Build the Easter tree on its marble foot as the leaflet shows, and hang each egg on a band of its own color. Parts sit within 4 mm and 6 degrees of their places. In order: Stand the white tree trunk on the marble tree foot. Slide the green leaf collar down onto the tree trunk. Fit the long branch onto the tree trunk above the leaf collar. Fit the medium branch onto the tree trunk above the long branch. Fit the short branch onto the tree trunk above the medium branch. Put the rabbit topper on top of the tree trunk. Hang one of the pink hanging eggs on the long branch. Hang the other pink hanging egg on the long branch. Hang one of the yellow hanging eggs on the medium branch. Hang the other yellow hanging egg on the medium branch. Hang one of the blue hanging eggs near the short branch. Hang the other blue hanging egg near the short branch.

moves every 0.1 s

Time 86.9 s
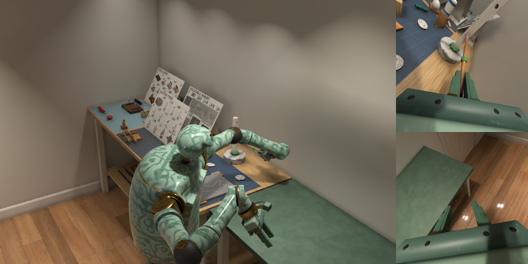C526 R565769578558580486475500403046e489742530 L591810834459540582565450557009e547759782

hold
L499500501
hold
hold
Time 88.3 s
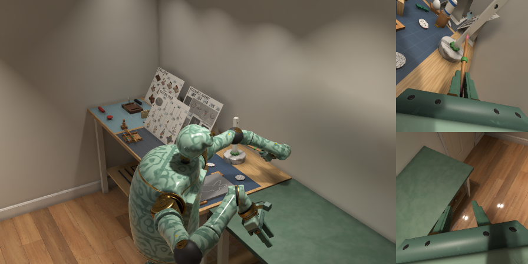C526 R565769578558580486476500403046e489742530 L592810832459540582565450557009e548760781

L496499504
L497499504
L497500503
L497500502
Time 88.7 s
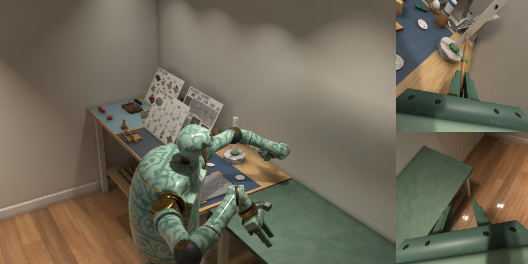C526 R565769578558580486475500403046e489742530 L591809834459540582565450557009e547759782

L497500502
L497500503500500500500
L499500500
hold
hold
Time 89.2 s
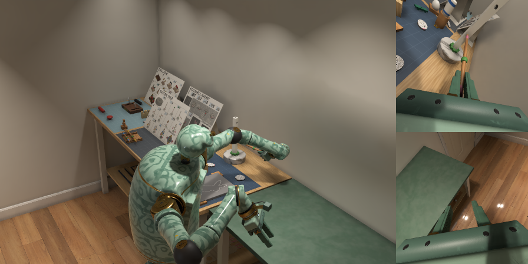C526 R565769578558580486475500403046e489742530 L590810834459539582565450557009e547759782

L499499501
hold
hold
L499500501
L500500500
